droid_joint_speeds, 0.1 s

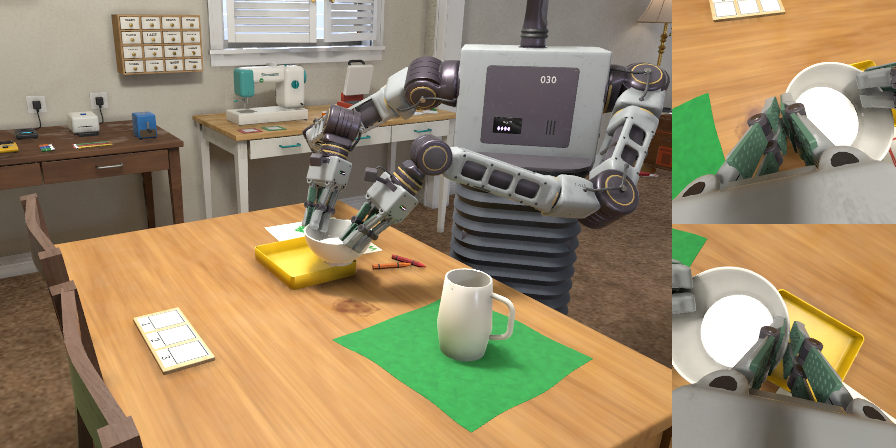R joints -33 54 33 139 -133 87 54, 424 -449 125, 45 -14 -88, -49 -87 -11, 10. L joints 52 -11 -64 78 -139 68 29, 517 -341 128, 24 -60 -76, -72 -64 28, 5. Torso joints 263. Camera 1625 -111 571, -91 -22 -34, -24 97 1

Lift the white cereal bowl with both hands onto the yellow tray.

[-0.31, -0.39, 0.52, -0.02, 0.12, -0.05, -0.54, 0.99, 0.31, -0.20, -0.41, -0.24, 0.15, -0.24, 0.38, 1.00, -0.005]
